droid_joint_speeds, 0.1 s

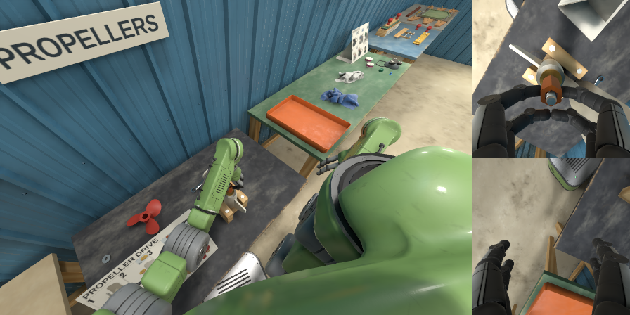R joints 66 -17 79 57 105 165 -9, 247 -565 337, 0 0 -100, 67 74 0, 126, tips 18 -74 147, 18 74 147, -18 74 147, -18 -74 147. L joints -45 13 36 61 123 143 45, 427 -144 254, 0 2 -100, 55 83 2, 21, tips 18 18 131, 18 -19 130, -18 -8 126, -18 8 126. Torso joints 819. Base. Camera 100 -33 936, 54 -24 -81, -40 -92 0

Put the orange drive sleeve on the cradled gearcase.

[0.00, 0.00, 0.00, 0.00, 0.00, 0.00, 0.00, 0.00, 0.000, 0.000, 0.000, 0.000, 0.000, 0.000, 0.000, 0.000, 0.000, 0.000, 0.000, 0.000, 0.00, 0.01, -0.07, 0.02, 0.07, -0.09, 0.07, 0.96, 0.000, 0.000, 0.000, 0.000, 0.000, 0.000, 0.000, 0.000, 0.000, 0.000, 0.000, 0.000, 0.000, 0.000, 0.000, 0.00]
